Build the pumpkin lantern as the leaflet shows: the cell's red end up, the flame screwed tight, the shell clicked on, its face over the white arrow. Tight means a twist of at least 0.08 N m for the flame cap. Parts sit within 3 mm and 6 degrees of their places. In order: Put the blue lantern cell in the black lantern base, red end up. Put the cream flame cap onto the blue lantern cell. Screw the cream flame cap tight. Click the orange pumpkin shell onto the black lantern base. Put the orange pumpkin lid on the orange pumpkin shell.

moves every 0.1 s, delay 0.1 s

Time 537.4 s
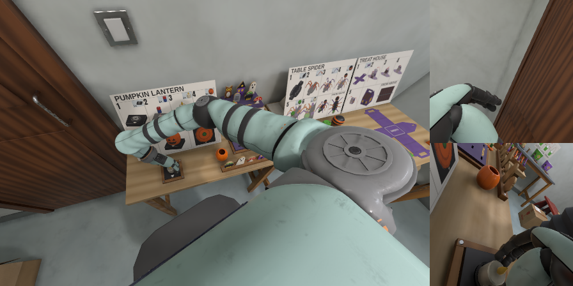C557 R456646312497600501598503483036t513515604i518563605m503563605e498571322 L391502256458538582589500545080t513510603i518411604m503411605e418494160 E468554

R500498500502447499500
R501498500502447498500
R501499500502448498500
R501499500502448499500
R501499500502451500500e524510513
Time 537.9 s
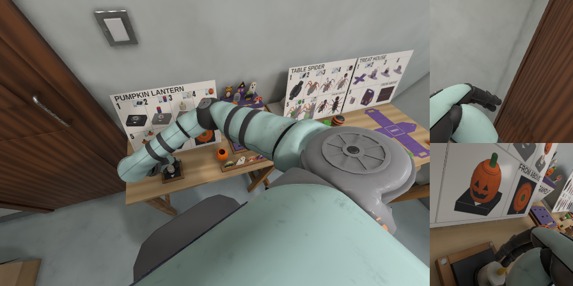C557 R456646313498600502567500574036t513515604i518563605m503563605e502574323 L391502256458538582589499545080t513510603i518411604m503411605e418494160 E468554

R501498499501469500500
R501498499501489500500
hold
R501499500500500500500
R501499500
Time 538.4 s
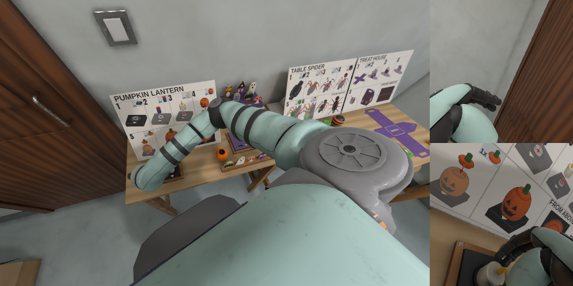C557 R456646312498600503524498597036t513515604i518563605m503563605e508576327 L391502256458538582589500545080t513510603i518411604m503411605e418494159 E468554

hold
Rt500502500i500498500m500498500
Rt500505500i500496500m500495500
Ri500496500
Rt500504500i500496500m500495500
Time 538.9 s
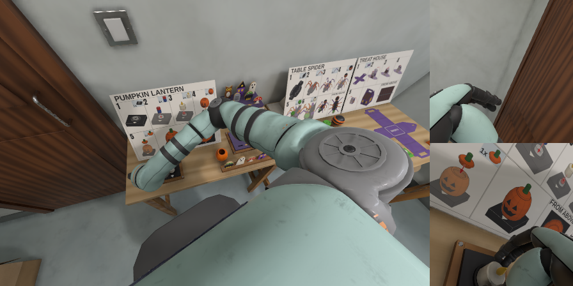C557 R456646312498600503524498597034t513515604i518562605m503562605e508576327 L391502256458538582589500545080t513510603i518411604m503411605e418494160 E468554

Rt500503500i500496500m500495500
Rt500503500i500496500m500495500
Rt500498500i500496500m500499500
Rt500506499i500497499m500498499
Rt501515497i500493498m501496498
Rt502523493i499489496m501493497
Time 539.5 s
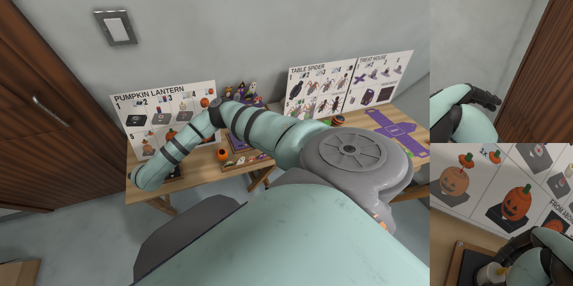C557 R456646312498600503524498597025t513518604i518556605m503556605e508576327 L391502256458538582589500545080t513510603i518411604m503411605e418494160 E468554

R501499499500503500500
R502499500499520501500i499487496m500491497
R502499501499541502500
R502499500499550501500
R502499500499552501500
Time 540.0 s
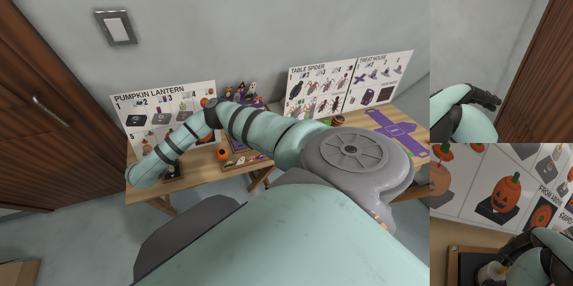C557 R456646313497600503554499584022t513521604i518555605m503555605e503574325 L391502256458538582589500545080t513510603i518411604m503411605e418494160 E468554

R502499500498552502500
R502498500498552502500
R502498500499552501500
R502499499499552501500
R502499499499552502500
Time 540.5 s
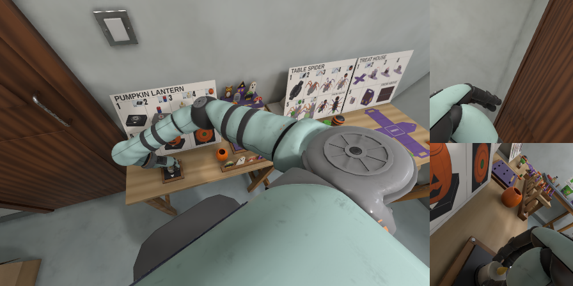C557 R457646313498600503600502500022t513521604i518555605m503555605e497570321 L391502256458538582589500545080t513510603i518411604m503411605e418494160 E468554

R502499499498552502500
R502499499498552502500
R502499500499552502500
R502499500499552502500
R502499499498552503500e541502521
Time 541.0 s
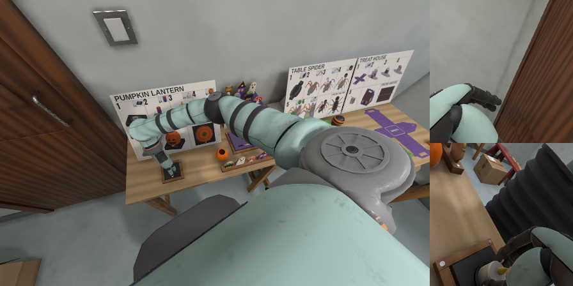C557 R457646312498600503553504415021t513521604i518555605m503555605e508572329 L391502256458538582589500545080t513510603i518411604m503411605e418494159 E468554

R502500499498552503500
R502500499499552502500
R501499499499552503500
R501499500499551503500e535491512
R501500500499547503500
